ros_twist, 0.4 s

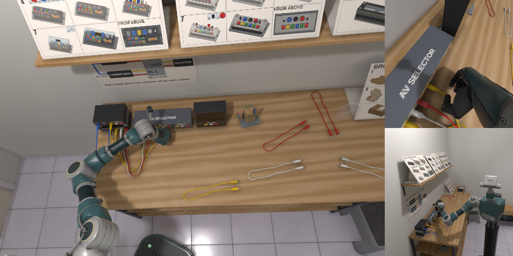R 179 -652 57, 48 -2 -88, -81 -40 -43, 11, tips 18 29 106, 17 66 108, 7 44 74, -10 41 65, -21 39 58. Base. Camera -307 -300 1276, 25 -34 -91, -90 -42 -10

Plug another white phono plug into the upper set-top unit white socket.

twist: {linear: {x: -0.022, y: 0.039, z: 0.025}, angular: {x: -0.05, y: -0.02, z: -0.01}}
gripper: {position: 0.011}
thumb: {thumb_x: 0.000, thumb_y: 0.000, thumb_z: 0.000}
index: {index_x: 0.000, index_y: 0.000, index_z: 0.000}
middle: {middle_x: 0.000, middle_y: 0.000, middle_z: 0.000}
ring: {ring_x: 0.000, ring_y: -0.003, ring_z: 0.000}
little: {little_x: 0.000, little_y: 0.000, little_z: 0.000}
cmd_vel: {linear: {x: 0.000, y: 0.001}, angular: {z: 0.000}}
